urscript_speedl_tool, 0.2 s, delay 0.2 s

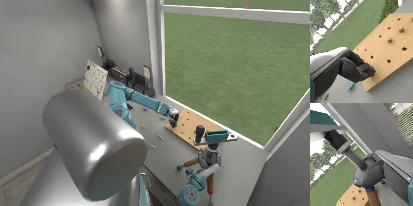R 208 630 369, 9 9 99, 100 3 -9, 35, tips 16 21 123, 24 74 124, 6 67 124. L 84 777 698, 0 100 0, -71 0 -70, 17, tips 15 -29 125, 24 -61 126, 6 -62 126. Base. Camera 863, -4 65 76, 100 6 0

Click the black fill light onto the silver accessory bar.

speedl(in_tool([0.000, 0.000, 0.000, 0.00, 0.00, 0.00]), a=5) # right
rq_move(203) # right
set_thumb([0.000, 0.000, 0.000]) # right
set_index([0.000, 0.000, 0.000]) # right
set_middle([0.000, 0.000, 0.000]) # right
speedl(in_tool([0.000, 0.000, -0.075, 0.00, 0.00, 0.00]), a=5) # left
rq_move(249) # left
set_thumb([0.000, 0.000, 0.000]) # left
set_index([0.000, 0.000, 0.000]) # left
set_middle([0.000, 0.000, 0.000]) # left
set_base([0.000, 0.000, 0.00])
